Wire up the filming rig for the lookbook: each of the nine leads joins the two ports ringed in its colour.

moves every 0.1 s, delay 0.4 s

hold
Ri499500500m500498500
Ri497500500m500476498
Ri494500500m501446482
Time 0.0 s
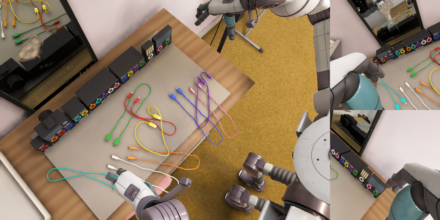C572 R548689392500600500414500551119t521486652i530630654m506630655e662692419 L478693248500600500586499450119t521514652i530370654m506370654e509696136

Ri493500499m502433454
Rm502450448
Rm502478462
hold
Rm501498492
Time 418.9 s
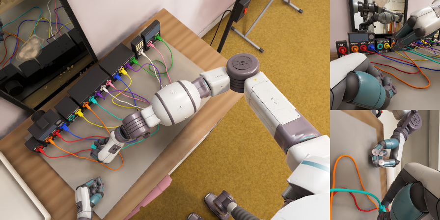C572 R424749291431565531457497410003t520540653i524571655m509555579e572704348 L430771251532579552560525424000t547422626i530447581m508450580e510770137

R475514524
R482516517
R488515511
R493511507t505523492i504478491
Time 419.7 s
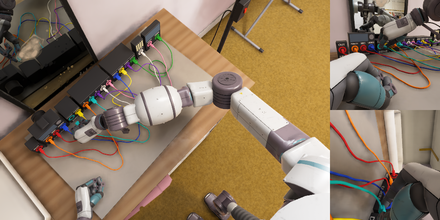C572 R404756313441565549434497425003t520540653i524571655m509555579e560713338 L429771252532579552560525424000t547422626i530447581m508450580e510770137

R500500500
R499500501t503516496i502485495
R496500503t503518495i503483494
R493499505499501500500 L500502500
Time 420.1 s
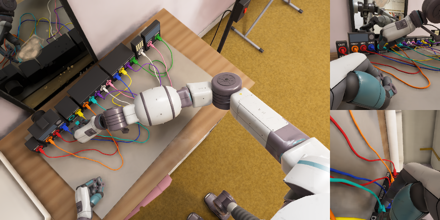C572 R404756314441564549434497425004t521539653i525572655m509555579e560714338 L429771251532579552560525424000t547422626i530447581m508450580e510770137

R492500506i503482494 L500506500
R492500507 L500510500
R494500506 L501513499
R496500505 L501512499
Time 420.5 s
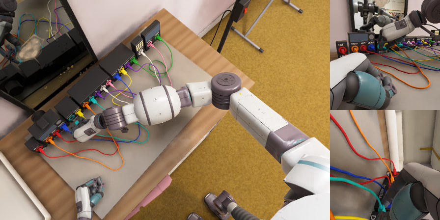C572 R402756315441565549434496425003t521540653i525572655m509555579e559713337 L429771251532579552560525424000t547422626i530447581m508450580e510770137

R496501504
R494502505
R493502506
R493502507t503519494i502481493
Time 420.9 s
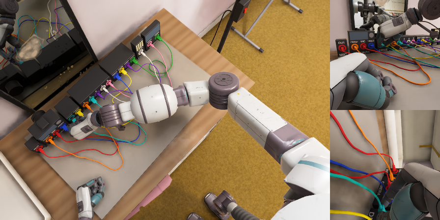C572 R400756317442565549433496426003t521540653i525572656m509555579e557711337 L430773251531579552559526424000t547422626i530447581m508450580e512770136

R493502508t503523492i503477491
R493502509t504527490i504473488
Rt504530488i505470486 Lm500502499
Rt504533487i505467484
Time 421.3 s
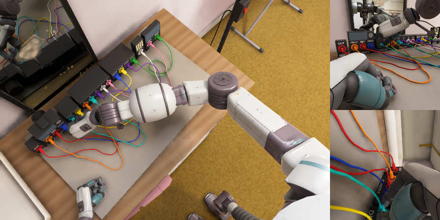C572 R398757319442565549433496426003t522540653i525572656m509555579e555710337 L430774251531580551559526424000t547422626i530447581m508449580e511770136

Rt505536485i507464482 L501510499m500503499
R497501504
R499501501
R500500499e501497502 L501506499m500503498
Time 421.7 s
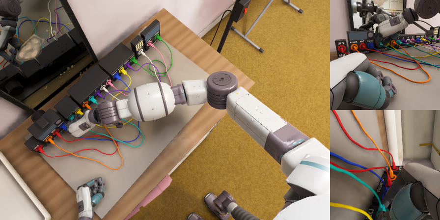C572 R397757320442565549433496425002t522541653i524572655m509555579e554709337 L429774251531580551558526423000t547422626i530447581m507449581e511769136

R500500499e500496502 L501496499m500503498
Re500498501 L500490499
L500490500
Lm500499501
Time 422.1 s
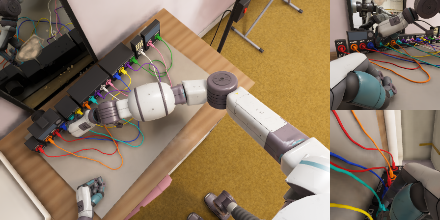C572 R397757319442565549433496426002t521541653i525572655m509555579e555709337 L429774252531581550558526423000t547422626i530447581m507450581e510769136

R500500499 Lm500498501
Lm500498501
hold
Rt504531488i505469486
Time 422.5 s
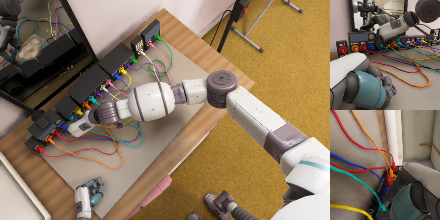C572 R397757319442565549433496426002t521541653i525572655m509555579e555709337 L429770251532579551559525424000t547422626i530447581m507452579e510769136

Rt502513496i502486495 L502496499
R500500500t500499500i499500500 L504489497
Ri500501500 L506481494
Ri500501500 L507475493e498499495
R502497498t500500499 L508472492e497499496
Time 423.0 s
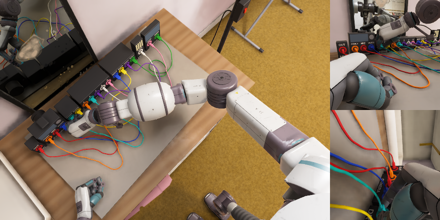C572 R397757319442565549433496426003t521541653i525572655m509555579e555709337 L430770251533579552560525424000t547422626i530447581m507450580e510769136

R505493496t500499500i500502500 L509471493e496498495
R508487493t500495499i499507499m500500502 L507476494
R511484491t500493500i498509499m500500507 L505483495
R512481490t500496500m500499511 L503491497
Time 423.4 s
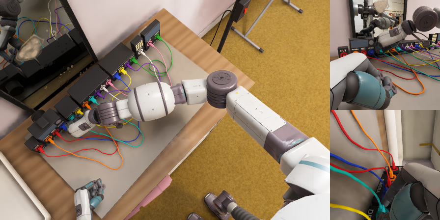C572 R398756319442565549433496426006t521538653i525574656m509555579e555709338 L433760248532579552560525424000t547422626i530447581m507450580e509769134

R511478490i499503500m500497507
R509481492m500499505
R506487495m500500503
R503494497500501499500t500501500
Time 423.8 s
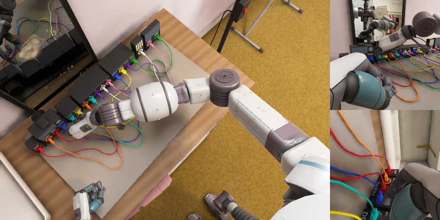C572 R402749315442565549433496426015t521533653i523582655m509555585e558708340 L435752246532579552560525424000t547422626i530447581m507450580e508768132

R501497499m500500503
R500500500500500500500m500501502
hold
Rt501498500i500502500
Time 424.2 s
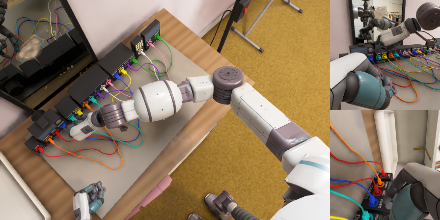C572 R405743313442565549433496426015t521533653i523583655m509554590e560707341 L435752246532579552560525424000t547422626i530447581m507450580e508768132

R502497504499502499500t500495500i499505500
R505493509499504499500t500491500i499508500
R510487517497507498500t500489500i499510500
R515482525496511497500i499508500
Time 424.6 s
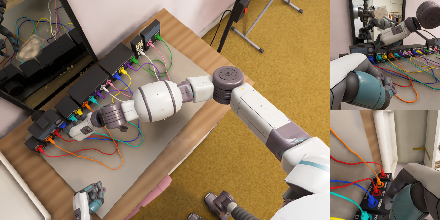C572 R405743313442565549433496426015t521534653i523583655m509554592e560707341 L435752246532579552560525424000t547422626i530447581m507450580e508768132

R520474534495515496500
R524471542493518494500
R526473546492520494500e513484513
R527479549491521495500e514486512
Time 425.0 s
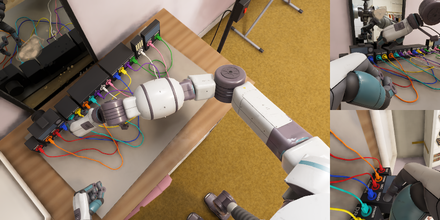C572 R409738320449568552425496434031t521523653i522593655m509555593e563706343 L435752246533579552560525424000t547422626i530447581m507450580e508768132

R529486552491522495500e516491510
R530492555490523496500e517494508
R531497555489523497500e517496507
R532499556489523498500e518496507
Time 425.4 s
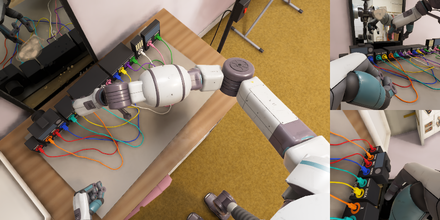C572 R421727339470578555409496458033t521521653i521595655m509555593e569701348 L435752246533579552560525424000t547422626i530447581m507450580e508768132

R532499556490523499500
R532499557490523499500
R532500556489523500500
R532500556490523502500e517496506
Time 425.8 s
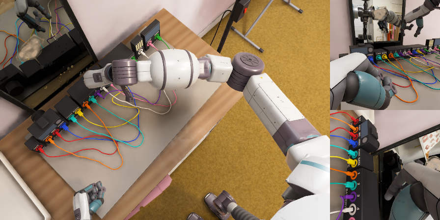C572 R436725363492588548400496491033t521521653i521595655m509555593e577698351 L435752246533579552560525424000t547422626i530447581m507450580e508768132

R533502556490523503500
R534502556491522503500
R530504549492520503500
R525505541494517503500
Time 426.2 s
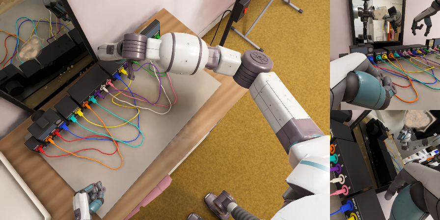C572 R450726386505594533404496526033t521521653i521595655m509555593e584697354 L435752246532579552560525424000t547422626i530447581m507450580e508768132

R516510528496511502500
R509515516498506501500
R504521506499503501500e504505499
R502524502
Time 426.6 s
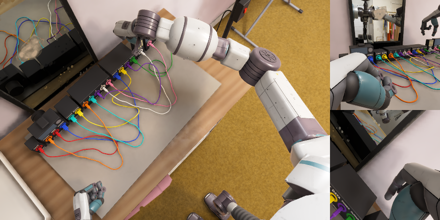C572 R464727407508598518416497554033t521521653i521595655m509555593e589697355 L435752247532579552560525424000t547422626i530447581m507450580e508768132

R500522500501500500500
R500519499
R499510500
R500505500
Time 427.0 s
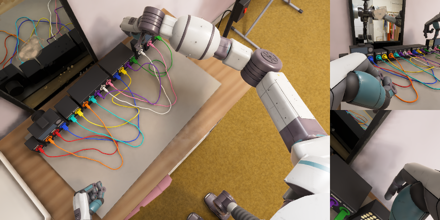C572 R466735411508599515419498559033t521521653i521595655m509555593e591700354 L435752246532579552560525424000t547422626i530447581m507450580e508768132

hold
hold
R504500498
R507500495
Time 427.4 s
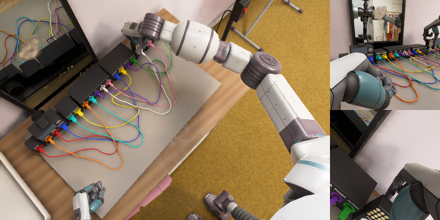C572 R466740411508598515419497559033t521521653i521595655m509555593e591702353 L435752246532579552560525424000t547422626i530447581m507450580e508768132

R509500493
R509499493
R510500493
R510500493i501494499
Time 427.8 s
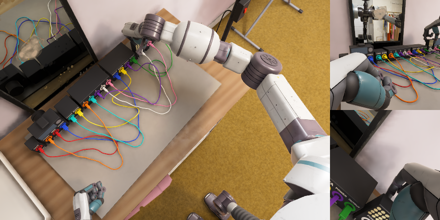C572 R468741410508598515419497559033t521521653i521595655m509555593e593702353 L435752246533579552560525424000t547422626i530447581m507450580e508768132

R511500493i501490499
R512500492i502485499
R513499491i502480500
R513499491i503474500
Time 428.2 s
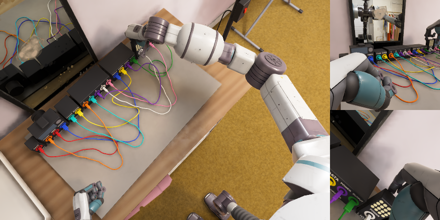C572 R471741408508598516419497559039t521521653i520606655m509555593e598703354 L435752247533579552560525424000t547422626i530447581m507450580e508768132

R514499491i503467499
R514499490i504461498
R512499491i504455498
Ri505450496
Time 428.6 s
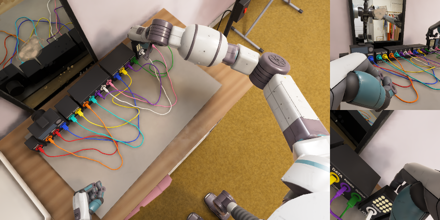C572 R474741406508598516419497559044t521521653i520617654m509555593e602704354 L434752247533579552560525424000t547422626i530447581m507450580e508768132

Ri506446495
Ri507443493
Ri507444491
hold
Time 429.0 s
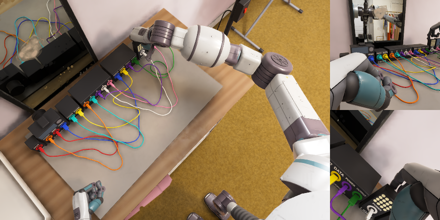C572 R476741405508598515419497559045t521521653i520618653m509555593e604704354 L434752247533579552560525424000t547422626i530447581m507450580e508768132

hold
hold
hold
hold
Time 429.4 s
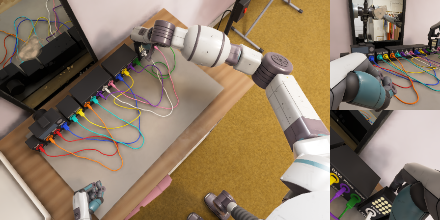C572 R476741405508598516420497559040t521521653i520608654m509555593e604704354 L434752247533579552560525424000t547422626i530447581m507450580e508768132

hold
hold
hold
hold
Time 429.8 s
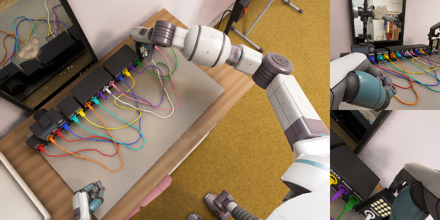C572 R476741405508598516420497559038t522521653i520603654m509555593e604704354 L435752247533579552560525424000t547422626i530447581m507450580e508768132

hold
hold
hold
hold
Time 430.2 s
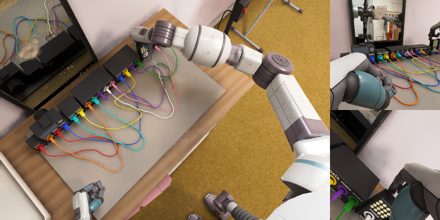C572 R477741405508598516420497560036t522521653i521600654m509555593e605704354 L435752247533579552560525424000t547422626i530447581m507450580e508768132

hold
hold
Ri506463491
hold
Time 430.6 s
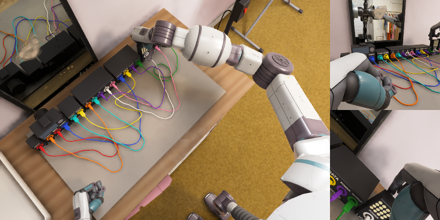C572 R477741405508598516420497560034t522521653i521597654m509555593e605704353 L435752247533579552560525424000t547422626i530447581m507450580e508768132

hold
Ri505466491
hold
hold
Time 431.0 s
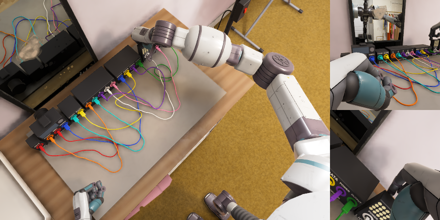C572 R477741405508598516420497560033t521521653i521594654m509555593e605704354 L435752247533579552560525424000t547422626i530447581m507450580e508768132

Ri505469492
Ri505470492
Ri504472492
Ri504473493
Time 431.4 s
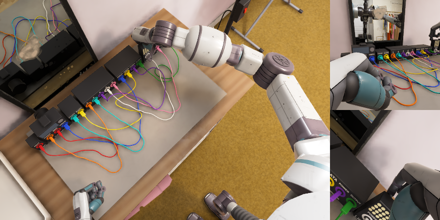C572 R477741405508598516420497560031t521521653i522591654m509555592e605704354 L435752247533579552560525424000t547422626i530447581m507450580e508768132

Ri504475493
Ri504476494
Ri503478494
Ri503480495
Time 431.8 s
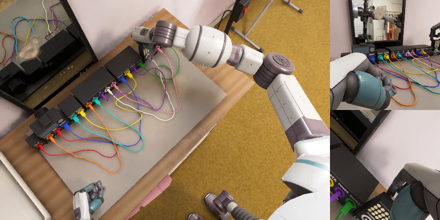C572 R478741405508598516420497560030t521521653i522589654m509555592e605704353 L435752247533579552560525424000t547422626i530447581m507450580e508768132

Ri503482495
Ri502483496
Ri502485497
Ri502487497
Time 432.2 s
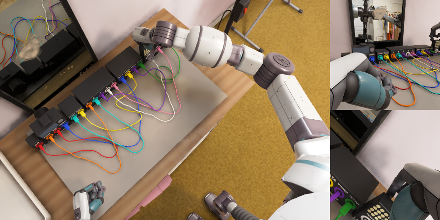C572 R478741404508598516420497560029t521521653i522587654m509555592e605704353 L435752247533579552560525424000t547422626i530447581m507450580e508768132

Ri501490498
Ri501492498
Ri501494499
Ri501495499
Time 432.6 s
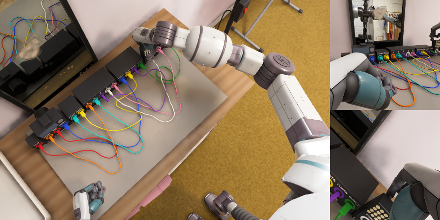C572 R478741404508598515420497560028t521521653i523586654m509555592e605704353 L435752247533579552560525424000t547422626i530447581m507450580e508768132

Ri500497499
Ri500499500
Ri500501500
Ri500502500
Ri500503500
Ri499504500
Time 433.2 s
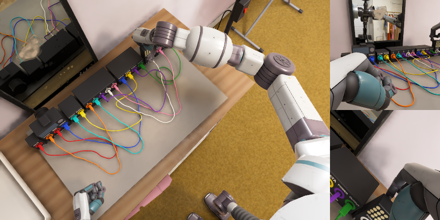C572 R478741403508598515420497559029t521521653i522587654m509555593e605704353 L435752246532579552560525424000t547422626i530447581m507450580e508768132

R498498502i499505500
R496493504i499505501
R496486504e495491504
R498478503
R501472500
R504470496
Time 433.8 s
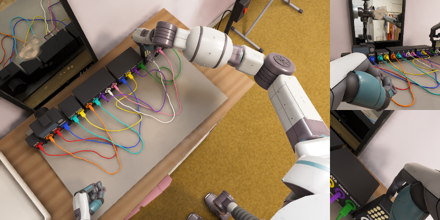C572 R478740403508598515419497559032t521521653i522592654m509555593e604704354 L435752246532579552560525424000t547422626i530447581m507450580e508768132

R511474488
R520478478
R529480469
R536479463e537491501
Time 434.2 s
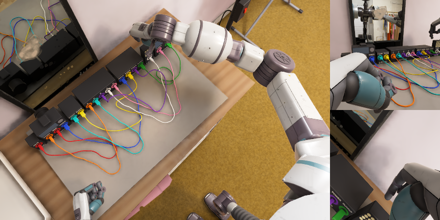C572 R477730404508598516419497559033t521521653i521595655m509555593e604699356 L435752246532579552560525424000t547422626i530447581m507450580e508768132

R536481462e536490501
R531484467e529492500
R522490475e520495499
R514492484e513495500
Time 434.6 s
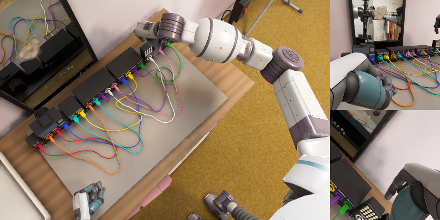C572 R487720394508598516419497559033t521521653i521595655m509555592e616697356 L435752247533579552560525424000t547422626i530447581m507450580e508768132

R508497490
R504500496
hold
hold
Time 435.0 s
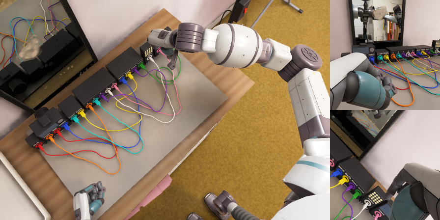C572 R498713381507598516419496559033t521521653i521595655m509555592e626694356 L435752246532579552560526424000t547422626i530447581m507450580e508768132

hold
hold
hold
hold
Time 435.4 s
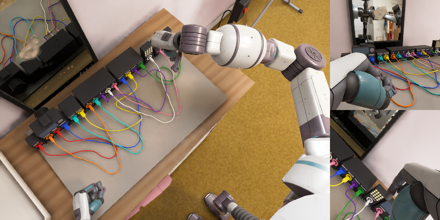C572 R500713379508598516419497559033t521521653i521595655m509555593e627694356 L435752246532579552560525424000t547422626i530447581m507450580e508768132

hold
hold
hold
hold
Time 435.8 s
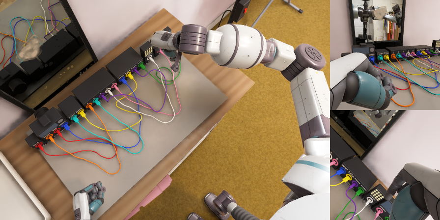C572 R500713379508598515419497559033t521521653i521595655m509555592e627694356 L435752246532579552560525424000t547422626i530447581m507450580e508768132

hold
hold
hold
hold
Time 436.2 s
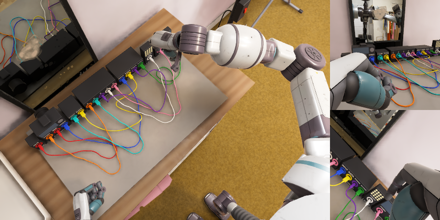C572 R500713379508598515419497559033t521521653i521595655m509555593e627694356 L435752246532579552560525424000t547422626i530447581m507450580e508768132

done
